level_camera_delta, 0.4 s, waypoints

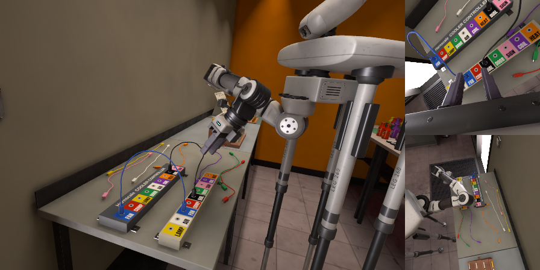R 38 231 642, -50 84 19, 65 22 73, 32. Base. Camera 449, 2 27 96, 100 -8 0

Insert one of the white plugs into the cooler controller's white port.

R433437544468513496500 B500500500
